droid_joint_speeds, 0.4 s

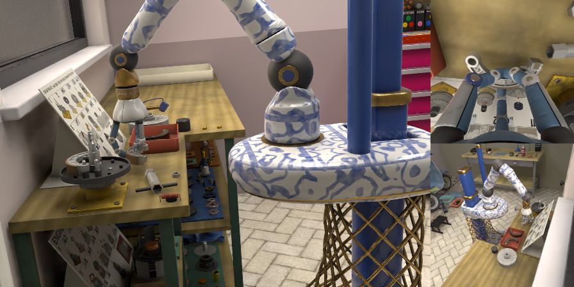R joints 17 27 8 114 -6 40 -74, 471 -80 847, 0 0 -100, 38 93 0, 10, tips 0 -4 146, 4 5 147, -26 14 145. Torso joints 479. Camera 325 1209 1225, -5 -96 -28, -99 8 -7

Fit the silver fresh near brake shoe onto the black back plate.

[-0.50, -0.26, -0.36, -0.12, 0.23, 0.36, 1.86, 0.84, 0.000, 0.000, 0.000, 0.000, 0.000, 0.000, 0.000, 0.000, 0.000, 0.000]
